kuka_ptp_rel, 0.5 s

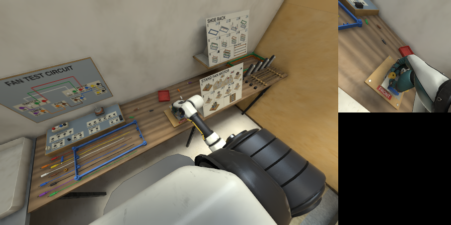R joints -5 24 110 27 -67 -4, 421 -309 895, -1 1 -100, 98 20 -1, 20, tips 15 30 123, 24 66 125, 6 65 125, -10 43 56, -22 42 51. Torso joints 459. Base. Head -29 55. Camera 53 -37 1553, 50 -28 -82, -49 -87 0

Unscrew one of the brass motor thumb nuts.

PTP_REL {A1 0.00, A2 -5.17, A3 -0.25, A4 -11.76, A5 -0.90, A6 10.26}
GRIP(23.3)
SET_thumb({thumb_x 0.1, thumb_y -1.1, thumb_z 1.0})
SET_index({index_x 0.3, index_y 1.7, index_z 0.1})
SET_middle({middle_x 0.0, middle_y 1.8, middle_z 0.2})
SET_ring({ring_x 0.2, ring_y -1.8, ring_z 5.3})
SET_little({little_x 0.5, little_y -2.6, little_z 6.1})
